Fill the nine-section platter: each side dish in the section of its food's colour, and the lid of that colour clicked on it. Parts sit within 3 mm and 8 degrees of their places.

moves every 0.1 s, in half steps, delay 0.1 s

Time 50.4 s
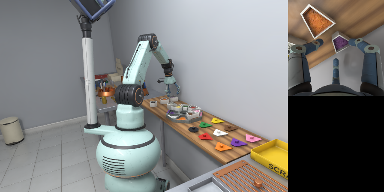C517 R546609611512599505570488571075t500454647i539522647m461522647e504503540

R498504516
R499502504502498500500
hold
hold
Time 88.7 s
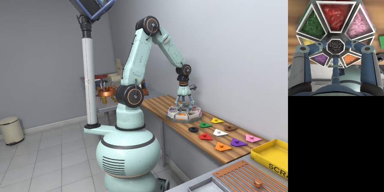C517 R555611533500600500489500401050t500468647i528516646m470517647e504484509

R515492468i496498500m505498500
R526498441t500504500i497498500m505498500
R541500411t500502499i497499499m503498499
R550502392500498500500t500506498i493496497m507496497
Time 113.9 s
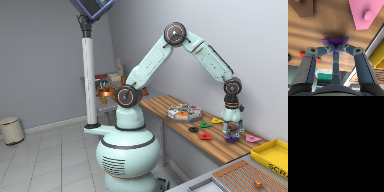C517 R591619449501600500514500401010t500487645i511506644m489506644e535496476

R439468604500434502500
R439468606500432502500
R439468603500434502500
R439468603502436502500
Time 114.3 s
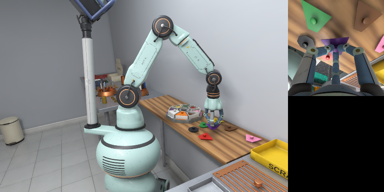C517 R578612472501600499560499420010t500487645i511506644m489506644e520487488

R439470606502434502500
R439472606502432500500
R441480603502434500500
R439486604502434502500
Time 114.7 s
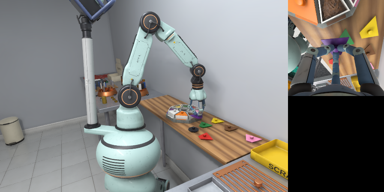C517 R563605497501600499593498464010t500487645i511506644m489506644e501480498

R439492606502434502500
R441496605502434502500
R441500605502434502500
R439500604502434502500i489493494m513494493
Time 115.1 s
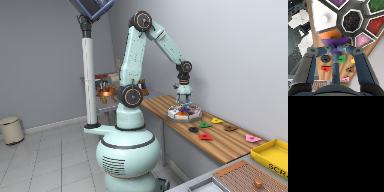C517 R551604517501600499600499507010t500487645i511506644m489506644e494478500

R444500593502442500500
R455502576502452500500
R473510549502468502500
R489514523502486502500
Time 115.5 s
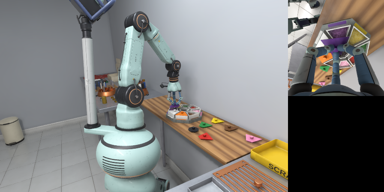C517 R540604536501600500587499549010t500486645i511506644m489506644e490478503

R499510508
R500504502
hold
hold
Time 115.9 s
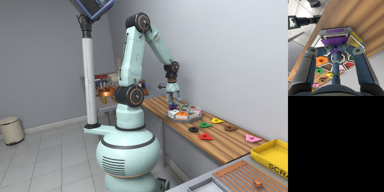C517 R538606539500600500584500554010t500486645i511506644m489506644e492479505

R502500502500504500500
R501502504500506500500
R500510502500504500500
R500520502500504500500
